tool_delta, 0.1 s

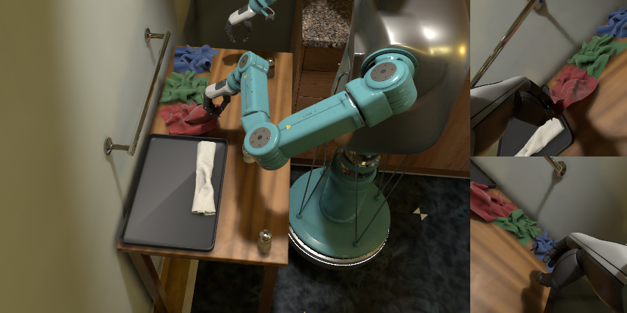R 14 964 1237, 0 100 0, -100 0 9, 24, tips 15 27 124, 21 66 125, 4 66 125. L -54 980 901, -1 100 -6, 100 0 -9, 0, tips 16 -45 122, 21 -57 125, 4 -53 124. Base. Camera 1107, 0 81 59, 100 0 0

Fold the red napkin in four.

R500500500500500500499t500500500i500500500m500500500 L499524486499502500500t502482491i499515493m501504498
